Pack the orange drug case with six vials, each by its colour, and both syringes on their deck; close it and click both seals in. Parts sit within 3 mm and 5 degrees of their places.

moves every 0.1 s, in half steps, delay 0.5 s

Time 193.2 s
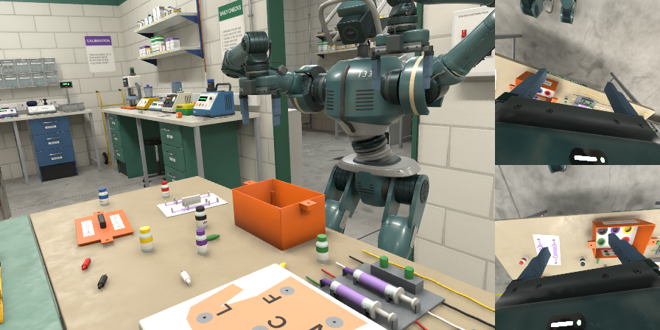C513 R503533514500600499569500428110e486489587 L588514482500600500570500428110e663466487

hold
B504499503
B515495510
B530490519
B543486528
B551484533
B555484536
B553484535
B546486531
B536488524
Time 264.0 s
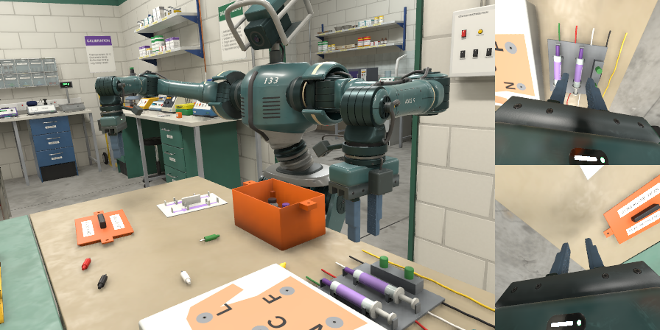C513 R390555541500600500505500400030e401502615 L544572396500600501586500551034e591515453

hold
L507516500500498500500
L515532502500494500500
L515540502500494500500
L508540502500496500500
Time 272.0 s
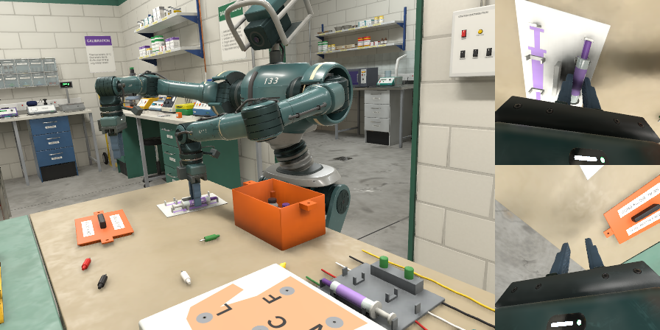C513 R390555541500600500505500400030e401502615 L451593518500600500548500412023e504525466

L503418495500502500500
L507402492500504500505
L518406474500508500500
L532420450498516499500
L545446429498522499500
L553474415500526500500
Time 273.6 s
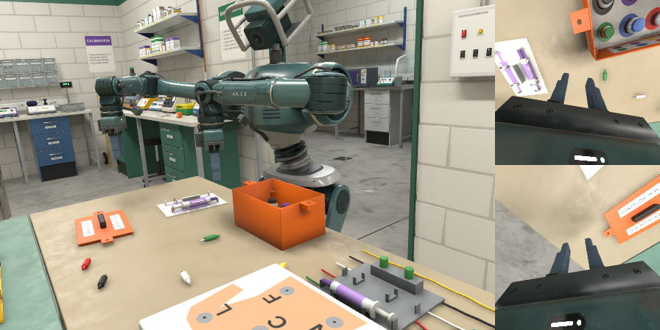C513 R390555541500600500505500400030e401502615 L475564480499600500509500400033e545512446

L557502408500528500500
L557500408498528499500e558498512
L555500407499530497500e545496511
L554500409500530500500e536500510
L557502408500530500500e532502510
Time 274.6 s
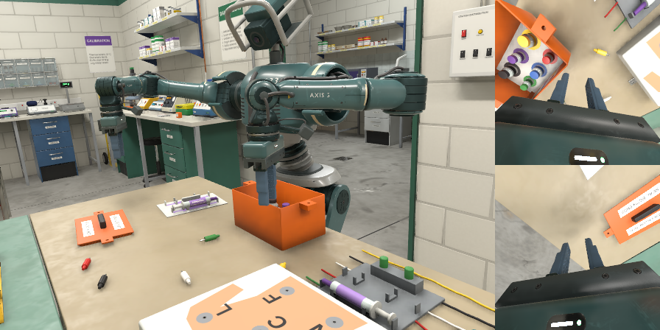C513 R390555541500600500505500400030e401502615 L507565430500600501456500410033e580514449

L554506409498530499500
L552516410500528500500
L543538423500524500500
L531562444497518501500
L518564466497512501500e484516495
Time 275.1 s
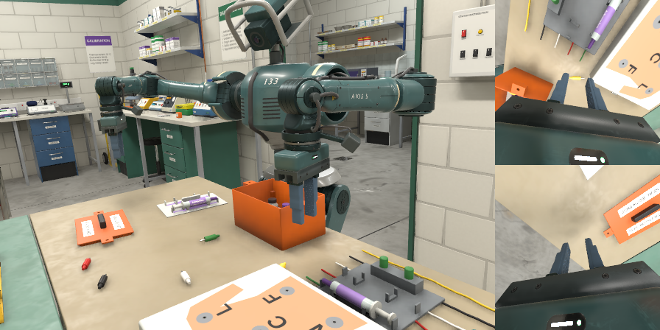C513 R390555541500600500505500400030e401502615 L523565405500600501434500425033e582515450

L506554485e489510496
L499530497
hold
hold
L500500500
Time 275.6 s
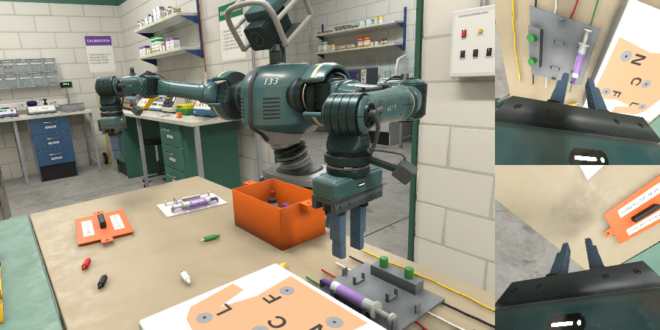C513 R390555541500600500505500400030e401502615 L536575385500600501419500441033e576518448

L500502500
L497514505
L494530510
L495538509
L496540507
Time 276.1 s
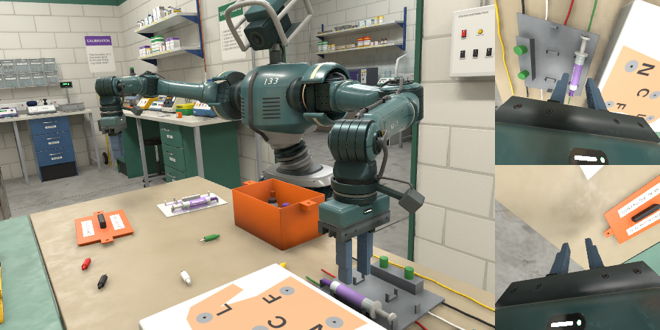C513 R390555541500600500505500400030e401502615 L536580384500600500419500442033e575519448

L496536502
L499530502
L500518500
hold
hold
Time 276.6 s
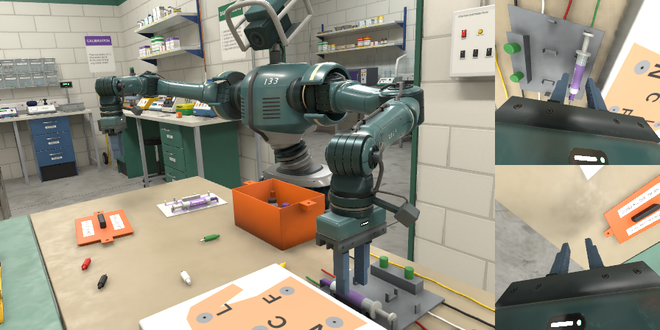C513 R390555541500600500505500400030e401502615 L536587386500600500419500442033e576521448

L500498500500500500482
hold
hold
hold
hold
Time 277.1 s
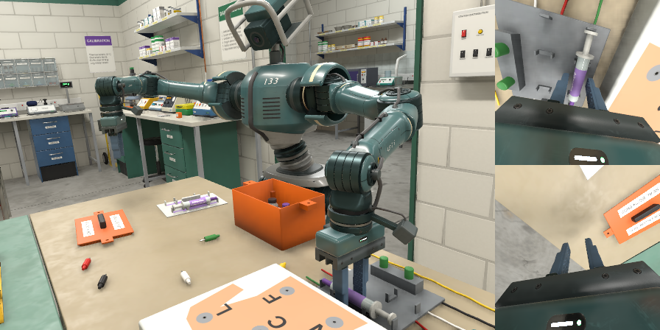C513 R390555541500600500505500400030e401502615 L535592386500600500419500442033e575523448

hold
L498468499500500500496
L497432501
L499408506
L494400515501496498500
Re500498500 L478408536501488498500e516468505
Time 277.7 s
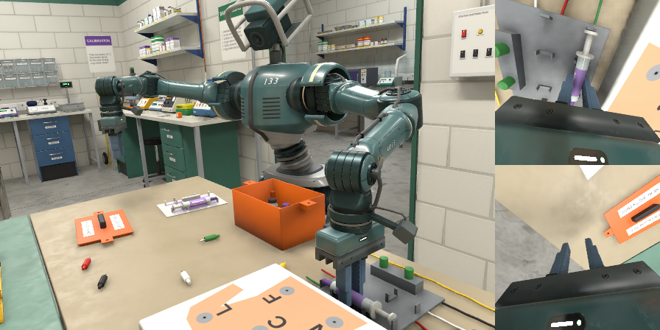C513 R390555541500600500505500400030e401502615 L535592386500600500419500442018e575523448

L464426560500482500500e520474505
L453458579500478500500e523484509
L445482588500476500500e514496504
L442494593503474499500e506502501
L442498593503474499500e500502500
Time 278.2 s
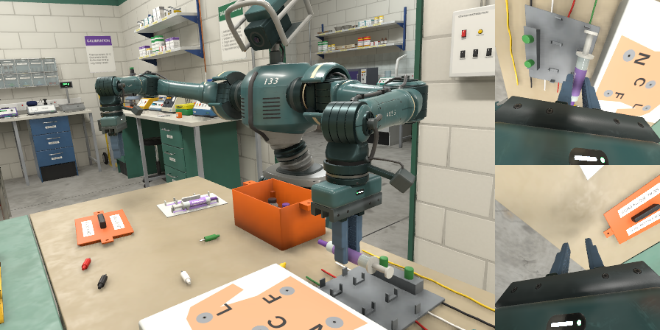C513 R390555541500600500505500400030e401502615 L533571388500600500420500440018e578518448

L440502592502474501500e492500498
L439502594502474501500e484500495
L439500594500474500500e476494493
L440498592500472500500e468496490
L442498593502472501500e458500489
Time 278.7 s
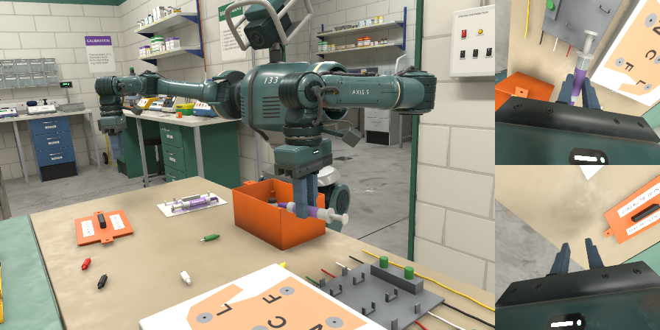C513 R390555541500600500506500400030e401502615 L519563411500600500435500424018e582514450

L443498592502474501500e451496489
L443498592500474500500
L442498593500472500500
L440498592502472501500
L440498592502474501500
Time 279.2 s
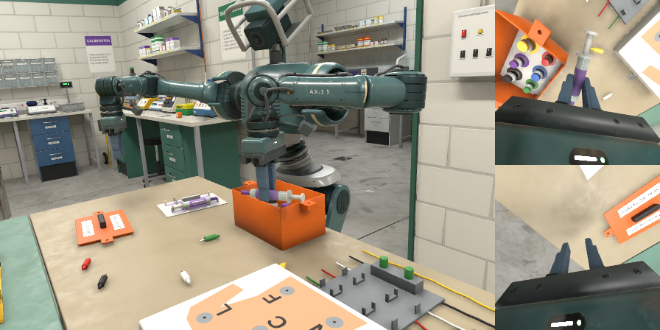C513 R390555541500600500505500400030e401502615 L501562439500600500459500409018e574513447

L441498591502474501500e417490502
L440498592499474502500e414484507
L441498591499474502500
L443498592502472501500
L440498592502472501500
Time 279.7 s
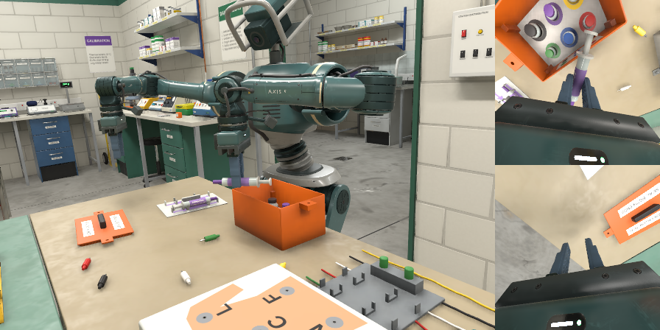C513 R390555541500600500505500400030e401502615 L486562462500600500480500402018e560512445

L441500591500474500500
L440498592500474500500e407490542
L440498592501472503500e412486550
L441498591501472503500
L440498592502474501500
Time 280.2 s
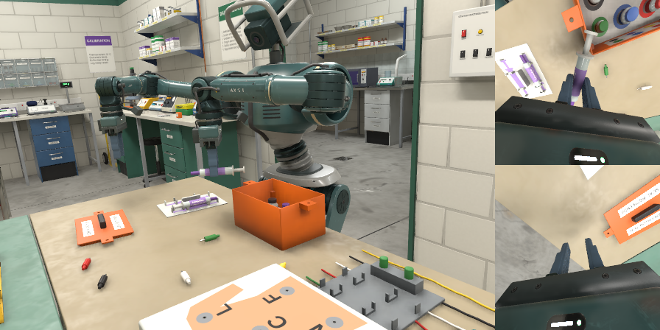C513 R390555541500600500505500400030e401502615 L467561489500600500507500400018e530509450

L440504592500474500500
L445516588499474502500
L454544573501480503500
L463570555501486503500e461532546
L478588529502492501500e476542528
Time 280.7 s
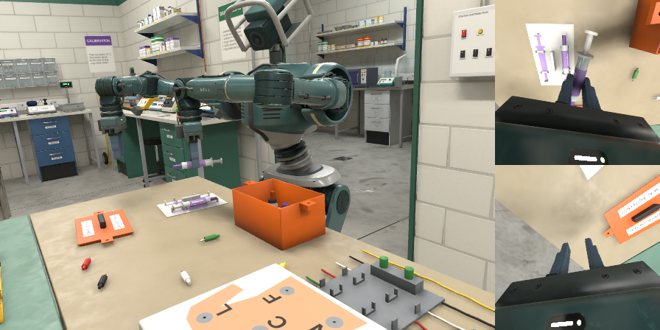C513 R390555541500600500505500400030e401502615 L451561515500600500532500405018e506507465

L492594509e489544510
L501578498e500538500
L501552498
L500526500
hold
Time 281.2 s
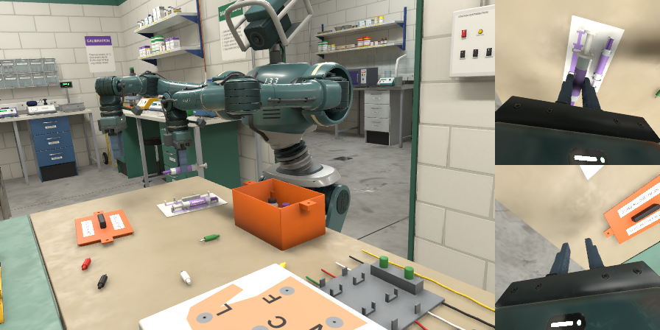C513 R390555541500600500505500400030e401502615 L440572532500600500547500412018e493511478

hold
hold
hold
hold
L500504500
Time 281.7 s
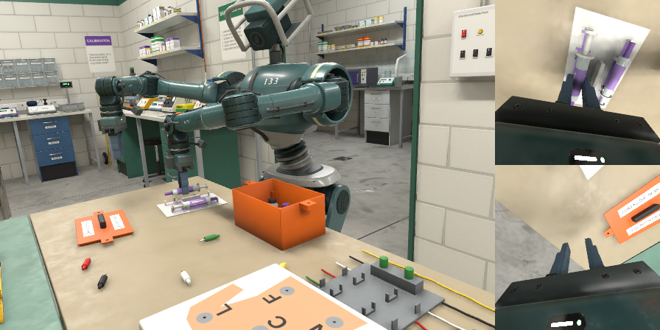C513 R390555541500600500505500400030e401502615 L439587532500600500548500412018e491520480

L500510500
L501512503
L501510503
L499510502
L500512500
L500512500
L500510500
L500510500
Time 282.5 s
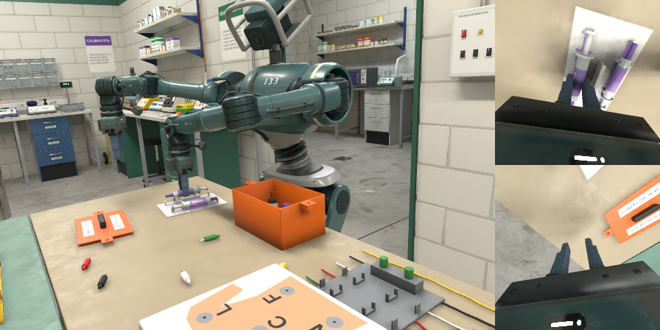C513 R390555541500600500505500400030e401502615 L440589533500600500548500412018e491521480

hold
hold
L500500500500500500510
hold
hold
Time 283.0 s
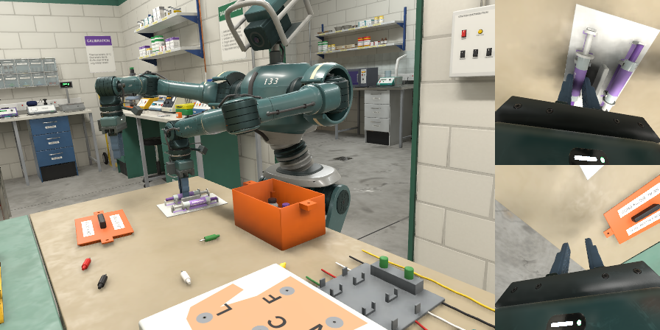C513 R390555541500600500505500400030e401502615 L440592533500600500548500412018e491523481

hold
hold
L500484500
L501462498500500500493
L508450486
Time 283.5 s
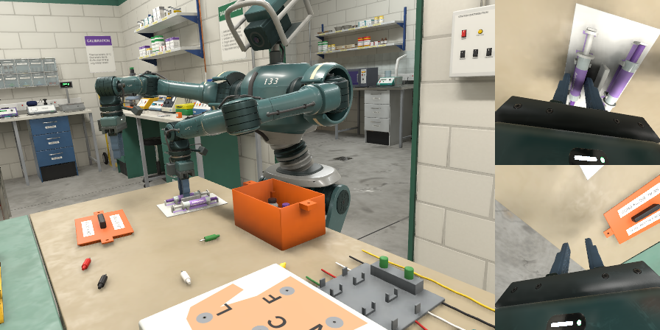C513 R390555541500600500505500400030e401502615 L440593533500600500548500412028e491523481

L521454473
L525466466
L523484469
L515494479
L505498491
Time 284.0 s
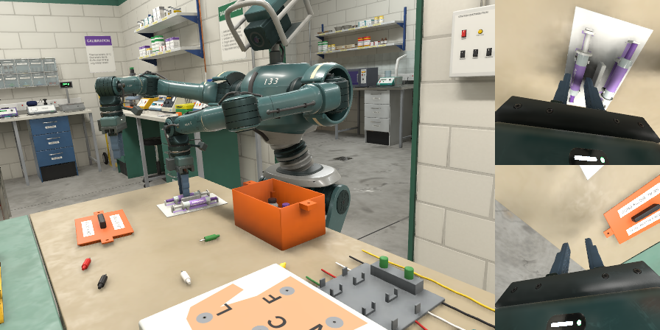C513 R390555541500600500505500400030e401502615 L440587532500600500548500412022e491521480

hold
L500500500
hold
L500516500
L498538499e499512502
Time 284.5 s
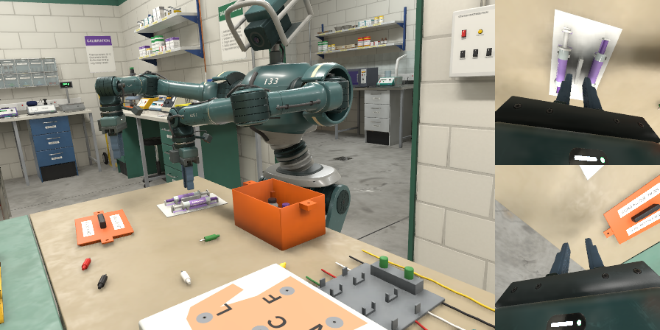C513 R390555541500600500505500400030e401502615 L445581525500600500548500412021e497517472

L500550500
L500548500
L500534500
hold
L500502500
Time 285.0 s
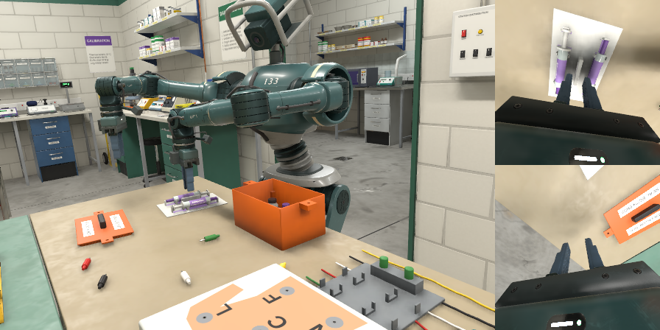C513 R390555541500600500505500400030e401502615 L445584525500600500548500412021e497518472

L500500500500500500479
hold
hold
hold
hold
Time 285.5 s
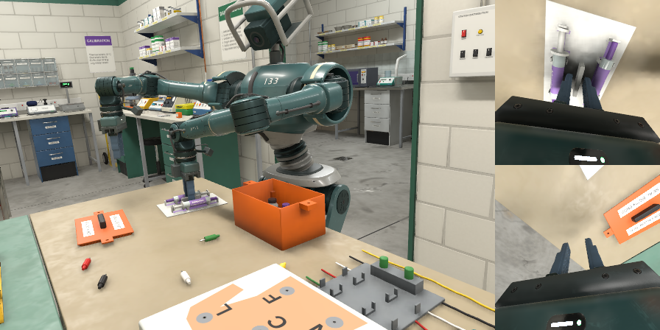C513 R390555541500600500505500400030e401502615 L445592525500600500548500412021e497522473

hold
hold
hold
L500470500
L501438498
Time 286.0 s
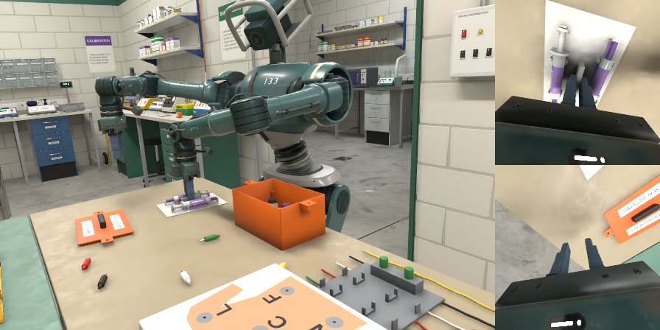C513 R390555541500600500505500400030e401502615 L445592525500600500547500412007e497522473

L505414496500502500500
L511404490500508500500
L523410469498520499500e527446474
L539426451498532499500
L552450436500542500500
L559472424500548500500
L563488419499552497500
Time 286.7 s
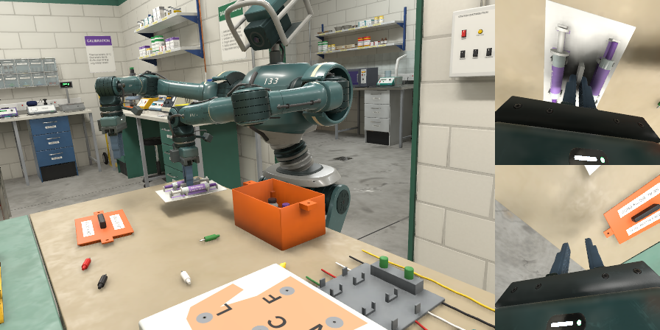C513 R390555541500600500505500400030e401502615 L446578525500600500546500411007e497517472

L564494420499554497500
L565496418499554497500e593502453
L565494418499554497500e596502460
L564494420501554498500e598504468
L564496420500556500500e598506477
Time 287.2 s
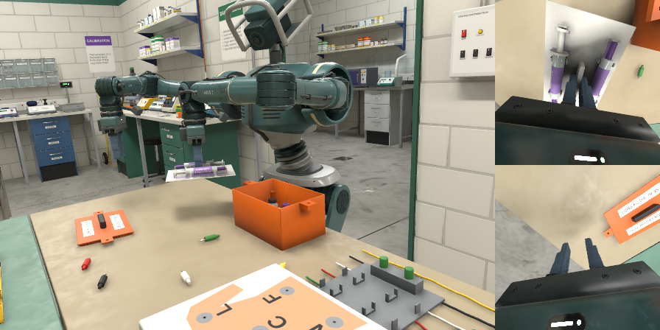C513 R390555541500600500505500400030e401502615 L458563508499600500512500401007e512508460

L563496419498556499500e599508482
L563494419498554499500e597508490
L561494425499552497500e588508497
L554494432499546497500e578504502
L542496446500536500500
